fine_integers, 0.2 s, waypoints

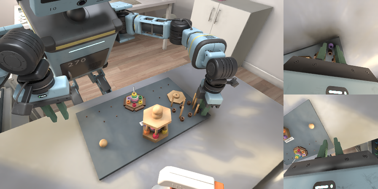R 487 -226 166, 0 0 -100, -34 -94 0, 21. L 681 250 28, 0 -1 -100, 77 -64 0, 27. Base. Camera 850 -210 531, -56 44 -71, 62 79 1
48682,-22644,16604,-30940,5375,-10,2115,68128,24968,2838,28415,13261,-14,2702,0,0,0

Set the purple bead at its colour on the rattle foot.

48684,-22639,16600,-30941,5375,-9,2115,68122,24973,2847,28483,13291,57,1102,5,8,1
